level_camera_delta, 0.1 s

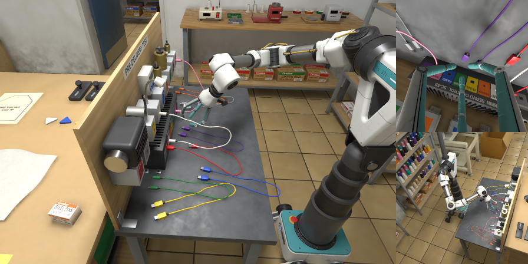R -39 674 893, -54 82 19, -34 -1 -94, 35, tips 0 -24 200, 21 12 200, -20 12 200. Base. Camera 740, 0 64 77, 100 -1 0

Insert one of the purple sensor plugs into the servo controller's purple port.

R499511499501498500501t500500500i500500500m500500500 B500500500
